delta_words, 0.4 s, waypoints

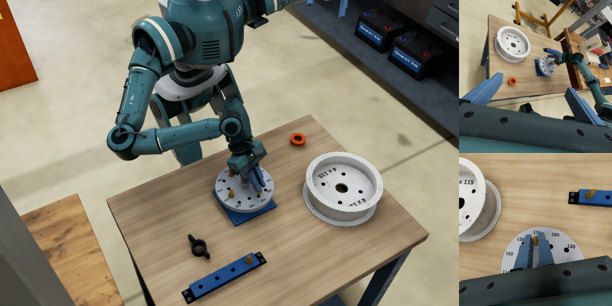R 88 1011 780, 39 85 -36, -66 -1 -75, 10. L 298 709 1233, -16 59 -79, -89 -43 -14, 110. Base. Camera 1137, 0 75 67, 100 0 0

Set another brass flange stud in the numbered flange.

R down 14 away 1 close 10
